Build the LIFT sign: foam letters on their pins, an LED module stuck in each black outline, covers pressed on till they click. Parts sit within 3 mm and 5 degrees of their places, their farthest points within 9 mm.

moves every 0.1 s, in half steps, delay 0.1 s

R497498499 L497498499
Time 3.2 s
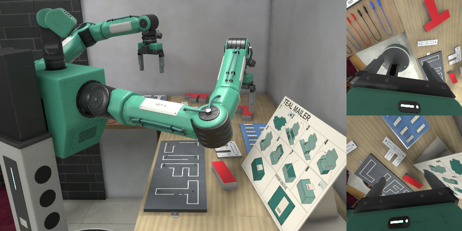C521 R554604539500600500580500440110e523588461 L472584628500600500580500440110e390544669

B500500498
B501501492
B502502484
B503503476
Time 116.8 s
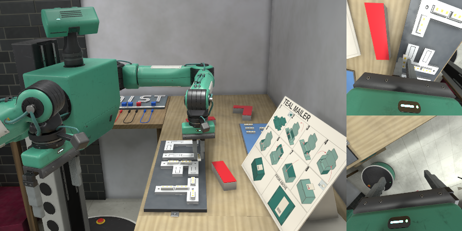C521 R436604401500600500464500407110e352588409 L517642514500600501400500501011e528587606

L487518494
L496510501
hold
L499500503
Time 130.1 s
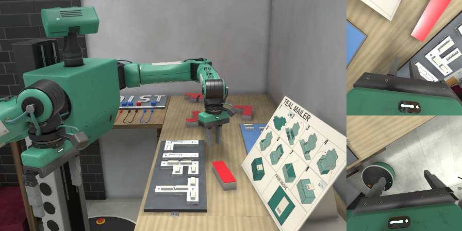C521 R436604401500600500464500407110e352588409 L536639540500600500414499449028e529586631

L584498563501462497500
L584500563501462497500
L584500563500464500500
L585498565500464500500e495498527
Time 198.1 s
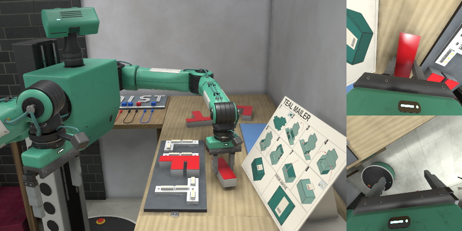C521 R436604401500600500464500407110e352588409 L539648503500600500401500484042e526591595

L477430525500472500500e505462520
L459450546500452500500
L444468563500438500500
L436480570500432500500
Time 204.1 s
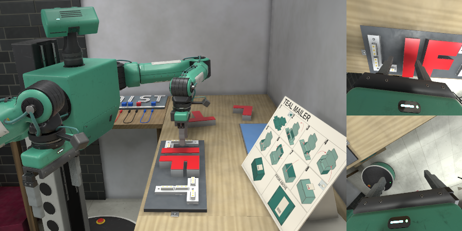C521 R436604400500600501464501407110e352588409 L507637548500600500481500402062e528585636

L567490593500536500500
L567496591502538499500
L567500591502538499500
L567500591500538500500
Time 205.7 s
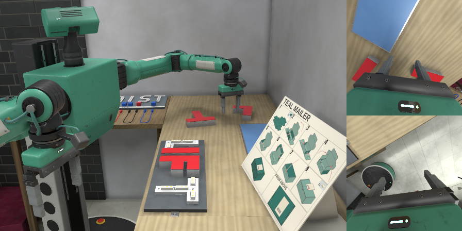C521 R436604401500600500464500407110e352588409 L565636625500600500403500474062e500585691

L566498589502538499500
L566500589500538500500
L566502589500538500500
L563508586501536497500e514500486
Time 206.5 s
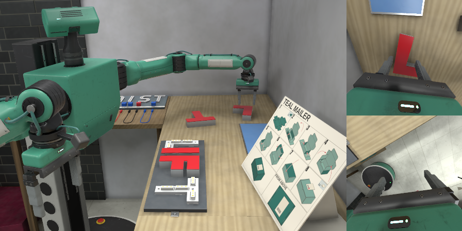C521 R436604401500600500464500407110e352588409 L591640660500600500403500524062e502586689

L508518512499504498500
L501510502
hold
L497500499
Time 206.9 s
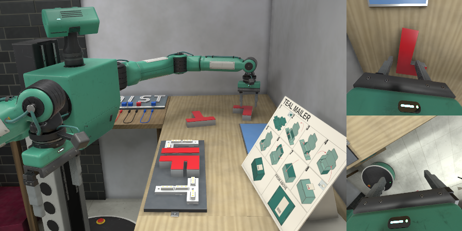C521 R436604401500600500464500407110e352588409 L593644663500600499404501528062e504587688

hold
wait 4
L497498499
hold
hold
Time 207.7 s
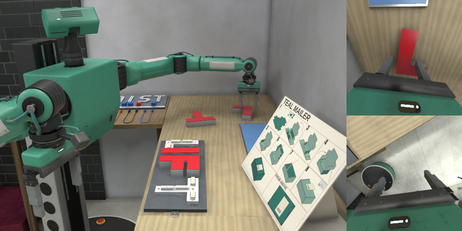C521 R436604401500600500464500407110e352588409 L593644662500600500404501528062e504588688

hold
L496512501
L494528502
L497536503
L498534501500500500500
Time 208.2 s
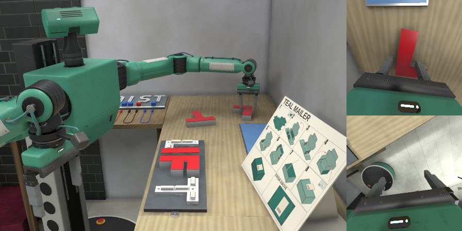C521 R436604401500600500464500407110e352588409 L593647662500600500404500528062e503589688

L498528501
L500516500
L498506501
hold
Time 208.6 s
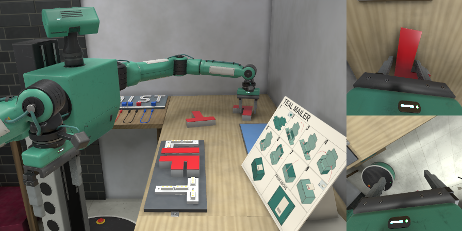C521 R436604401500600500464500407110e352588409 L593653663500600500404500527062e504591687

hold
L498498501500500500460
L498498501500500500460
L500496500500500500460
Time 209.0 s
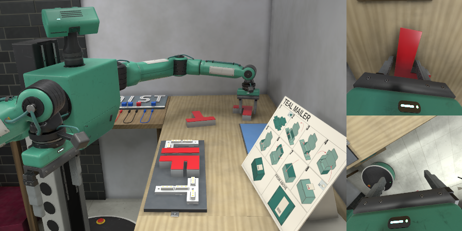C521 R436604401500600500464500407110e352588409 L593653663500600500404500528050e503591688

L498496501500500500490
L498496501500500500490
L498498501500500500490
hold
hold
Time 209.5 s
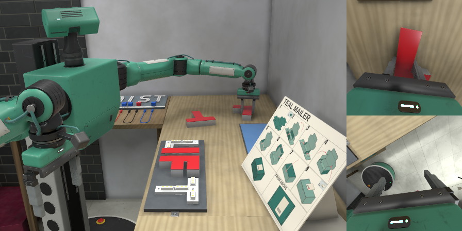C521 R436604401500600500464500407110e352588409 L593653663500600500404500528043e504591687

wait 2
L498480501
L498460501
L497434499500498500500
L492420496500494500500
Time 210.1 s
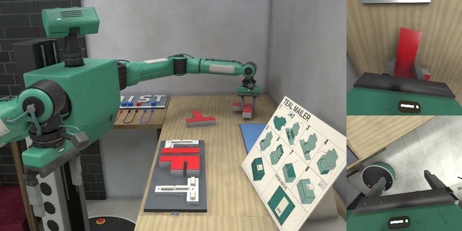C521 R436604401500600500464500407110e352588409 L593648663500600500404500527043e503590688

Re501496497 L473430478500484500500e491476510
L452452456500472500500
L438470439500466500500
L431480433500462500500
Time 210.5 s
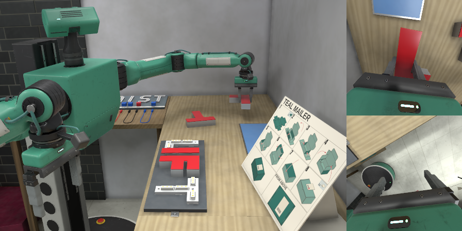C521 R436604401500600500464500407110e352588409 L585635654501600500400501509043e499585692

L429490432500460500500
L429496432498460501500
L428498430499462503500
L428498430499462503500e494494502
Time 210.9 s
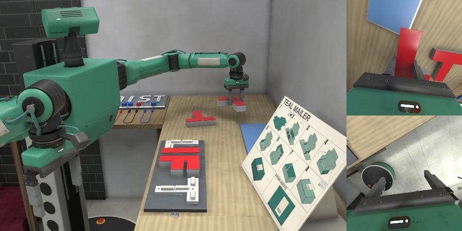C521 R436604401500600500464500407110e352588409 L572633642501600500401501484043e496586695

L428500428498460501500
L426500431498460501500
L426500431501462502500
L428500430501462502500
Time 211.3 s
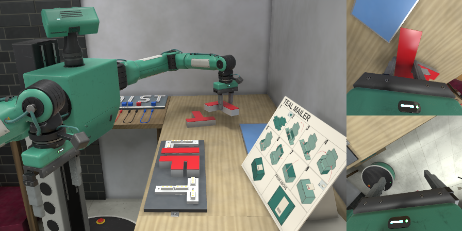C521 R436604401500600500464500407110e352588409 L557633627501600500410501456043e495585696

L428500430498462501500
L429498432498460501500
L429498432498460501500e520494480
L428498430498462501500e527492473
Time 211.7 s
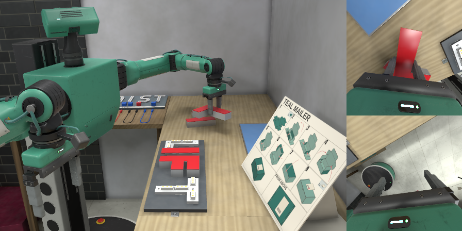C521 R436604401500600500464500407110e352588409 L542633612501600500426501432043e497586694

L428498430498462501500e531494468
L429500432498462501500
L431500433500460500500
L429498432500460500500
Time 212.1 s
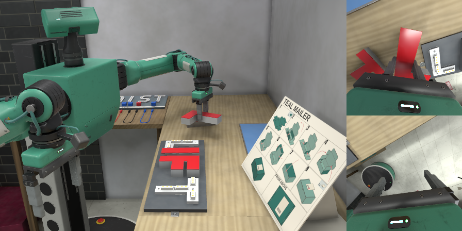C521 R436604401500600500464500407110e352588409 L527634597501600500448500414043e503584688

L429500432498462501500
L429504432498462501500e543492442
L432510435498460501500
L435516438498462501500
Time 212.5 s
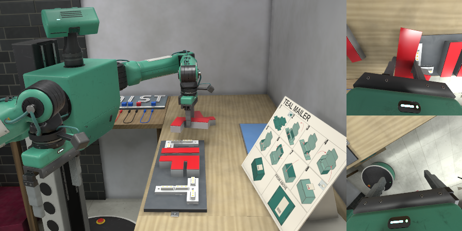C521 R436604401500600500464500407110e352588409 L512634582501600500475500403043e512583676

L446528451499472503500
L463534467498482501500
L482530485
L493522498
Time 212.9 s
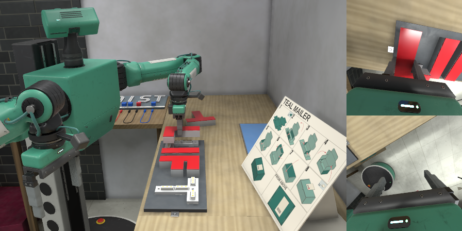C521 R436604401500600500464500407110e352588409 L502641572500600500493500400043e520585664

L499512503
L499506503
hold
hold
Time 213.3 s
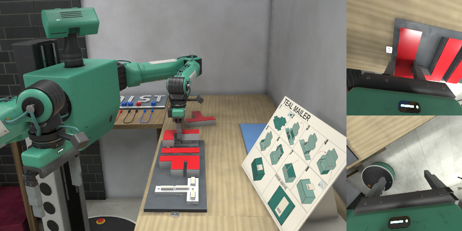C521 R436604401500600500464500407110e352588409 L502643572500600500493500400043e520587663

hold
hold
hold
L501498504
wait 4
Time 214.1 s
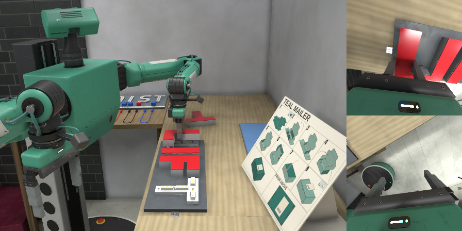C521 R436604401500600500464500407110e352588409 L502643572500600500493500400043e520587663

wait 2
L497506503
L494512502
L495516504500498500500
L497518503
L499518503
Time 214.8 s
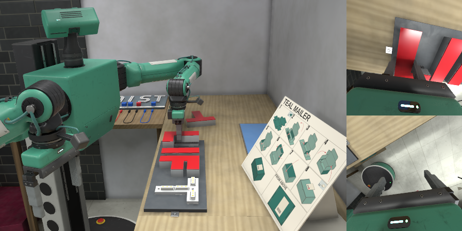C521 R436604401500600500464500407110e352588409 L502646572500600500494500400043e520588663

L498518501
L498516501
L499512503
L499506503
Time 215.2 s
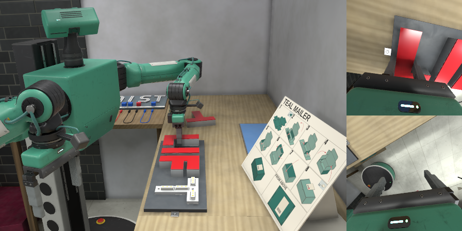C521 R436604401500600500464500407110e352588409 L502650572500600500494500400043e520591663

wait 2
L499506503
L499510503
L499514503
L499518503
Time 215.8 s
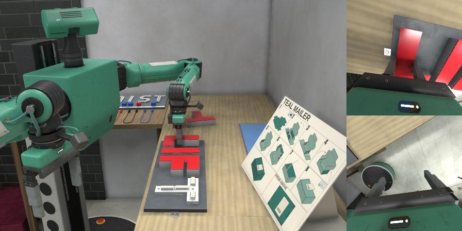C521 R435604401500600500464500407110e352588409 L502650572500600500494500400043e520591663

L499520503
L499522503
L499524503
hold
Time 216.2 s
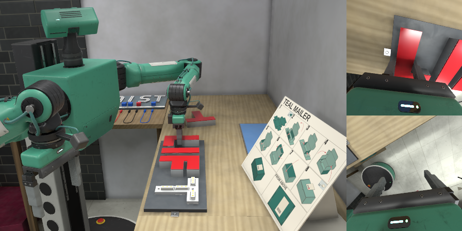C521 R435604401500600500464500407110e352588409 L502650572500600500494500400043e520591663

hold
L499514503
L499508503500500500511
L499504503
L499498503
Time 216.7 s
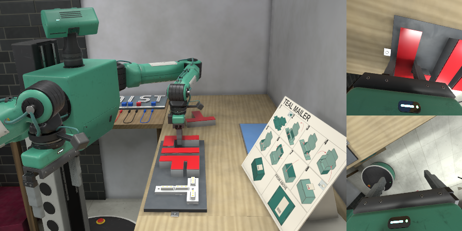C521 R436604401500600500464500407110e352588409 L502651572500600500494500400053e520591663

L497492503
hold
hold
hold
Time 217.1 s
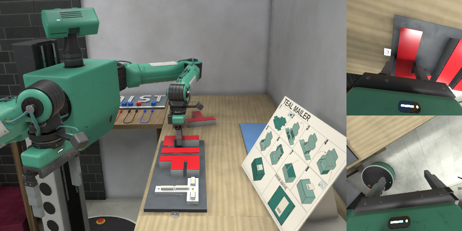C521 R435604401500600500464500407110e352588409 L502650572500600500494500400054e520591663

L499482503
L499464503500502500500e501476497
L503448509500508500500e497466510
L512442521500516500509
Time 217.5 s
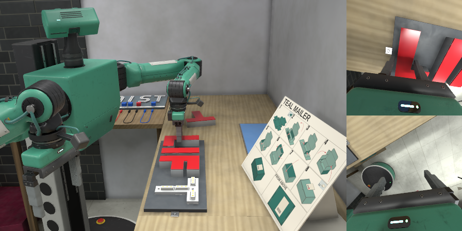C521 R436604401500600500464500407110e352588409 L502646572500600500493500400054e520589663

L529450551500532500500
L544468580500546500500
L551480596500552500500
L548490600500554500500
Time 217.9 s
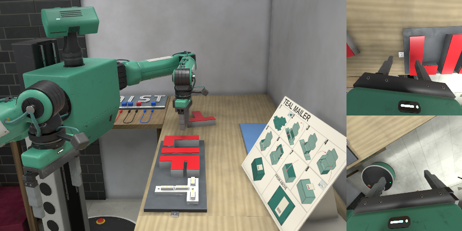C521 R436604401500600501464501407110e352588409 L509636585500600500467500406063e513584675

L545496601500556500500
L543500603502556499500
L538502605502556499500
L534502607502556499500
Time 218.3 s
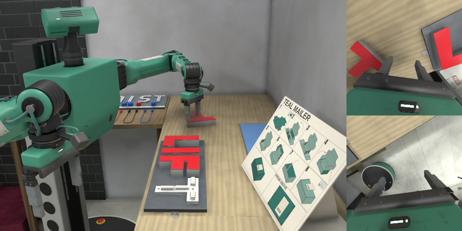C521 R436604401500600500464500407110e352588409 L519636606500600500432500426063e497586694

L528502609502556499500
L526504608500556500500
L520508603500554500500
L515514596502550499500
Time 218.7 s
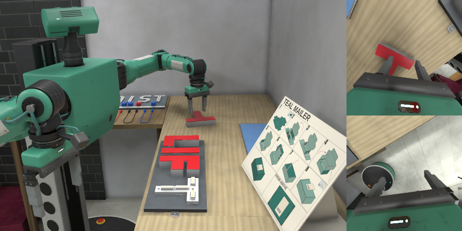C521 R436604401500600500464500407110e352588409 L525637629500600499409499459063e479586707

L510520581501542497500
L506524559499530498500
L501522533500516500500
L501518515
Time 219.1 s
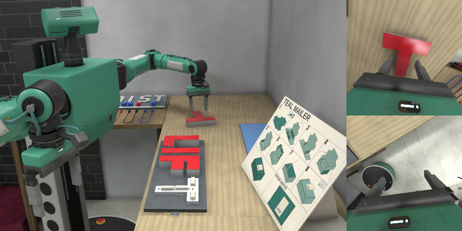C521 R436604401500600500464500407110e352588409 L527641645500600499401500485063e466586714

L499512504
hold
L498500501
hold
hold
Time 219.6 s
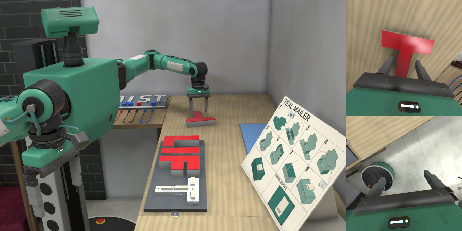C521 R436604401500600500464500407110e352588409 L527644646500600500401500486063e465586714

hold
hold
L499498498
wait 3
L496514499
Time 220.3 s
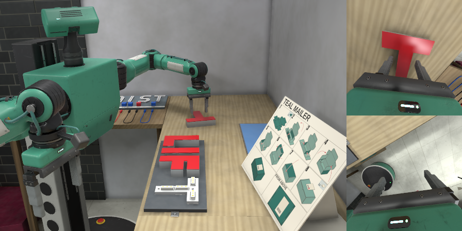C521 R436604401500600500464500407110e352588409 L527644645500600500401500486063e465586714

L495530498
L496538499
L498538501
L498528501
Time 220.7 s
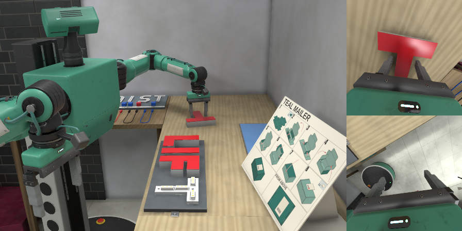C521 R436604401500600500464500407110e352588409 L527650645500600500401500486063e465586714

L498518501
hold
hold
L498498501500502500460
